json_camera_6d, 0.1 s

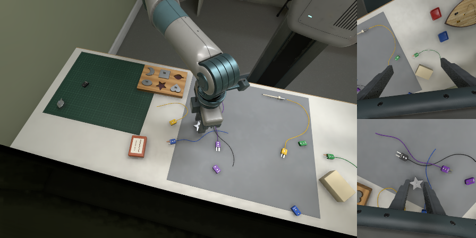R 75 17 595, -2 42 91, 15 90 -41, 36. L 529 41 426, -3 42 91, 88 45 -18, 128. Base. Camera 1359, 3 -42 -91
{"right": {"position": [0.075, 0.017, 0.595], "rotation": [0.989, -0.125, 0.082, 0.148, 0.898, -0.415], "gripper": 0.036}, "left": {"position": [0.529, 0.041, 0.426], "rotation": [0.480, -0.790, 0.380, 0.877, 0.446, -0.181], "gripper": 0.128}, "base": [0.000, 0.000, 0.000]}

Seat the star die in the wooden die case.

{"right": {"position": [0.075, 0.020, 0.601], "rotation": [0.989, -0.124, 0.083, 0.148, 0.897, -0.416], "gripper": 0.036}, "left": {"position": [0.529, 0.041, 0.426], "rotation": [0.480, -0.790, 0.381, 0.877, 0.446, -0.181], "gripper": 0.128}, "base": [0.000, 0.000, 0.000]}
